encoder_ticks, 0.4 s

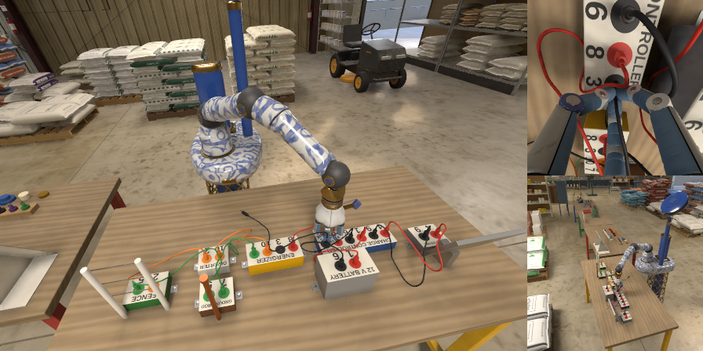R joints -29 62 11 59 -11 59 61, 560 348 78, 1 1 -100, 93 -36 1, 2, tips 0 -8 147, 8 5 147, -9 5 147. Torso joints 577. Base. Camera 1035 108 714, -80 8 -60, 14 99 -6
1713,2756,2173,2724,1918,2717,2748,2,0,-8,147,8,5,147,-9,5,147,577,0,0,2048

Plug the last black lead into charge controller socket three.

1721,2748,2192,2727,1904,2731,2755,0,0,-1,144,-1,-1,143,0,0,142,577,0,0,2048
